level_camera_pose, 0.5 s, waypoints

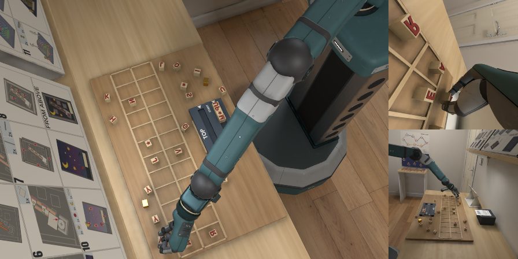R -62 1165 165, -60 80 1, -2 0 -100, 7, tips 15 30 125, 16 62 126, 6 44 74. Base. Camera 1206, 2 92 39, 100 -2 0
R484791291440580501498500400007t500500500i500500500m500500500 B500500500

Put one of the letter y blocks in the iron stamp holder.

R491783296440580500499500400000t500504500i500497500m500500498
